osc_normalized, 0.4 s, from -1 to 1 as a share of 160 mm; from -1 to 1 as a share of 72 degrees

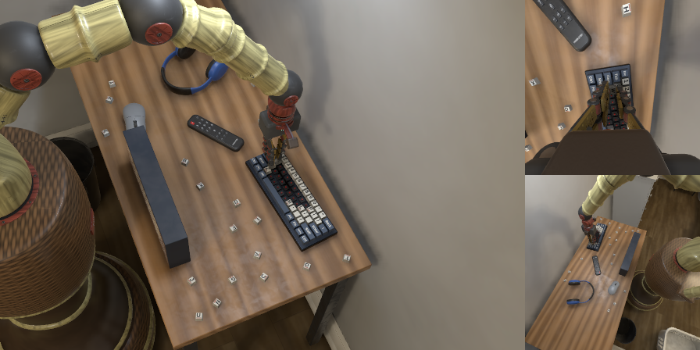R 670 163 70, -1 1 -100, 96 27 -1, 15. Base. Camera 456 -691 1401, 11 51 -85, 99 -13 5

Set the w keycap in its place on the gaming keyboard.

[0.088, -0.067, -0.028, -0.004, -0.006, 0.062, 0.78, 0.000, 0.000, 0.000]
